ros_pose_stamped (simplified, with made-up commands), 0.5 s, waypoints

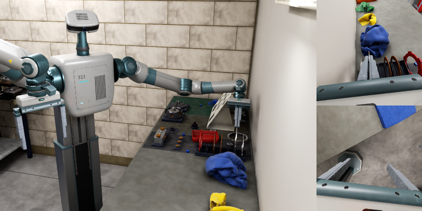R 467 -379 415, 0 0 -100, 0 -100 0, 128. L 556 660 200, 41 -59 -70, -82 -58 0, 3. Base. Camera 1428 -695 880, -71 62 -34, 66 75 1
right_pose: {position: {x: 0.4667, y: -0.3790, z: 0.4150}, orientation: {x: -1.000, y: 0.000, z: 0.002, w: 0.000}}
right_gripper: {position: 0.1280}
left_pose: {position: {x: 0.5564, y: 0.6597, z: 0.2001}, orientation: {x: 0.818, y: -0.424, z: 0.344, w: 0.180}}
left_gripper: {position: 0.0026}
base: {forward: 0.0000, left: 0.0000, turn_left: 0.000}

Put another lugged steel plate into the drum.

right_pose: {position: {x: 0.4664, y: -0.3793, z: 0.4150}, orientation: {x: -1.000, y: 0.000, z: 0.001, w: 0.001}}
left_pose: {position: {x: 0.5454, y: 0.6026, z: 0.3042}, orientation: {x: 0.823, y: -0.283, z: 0.446, w: 0.208}}
left_gripper: {position: 0.0003}
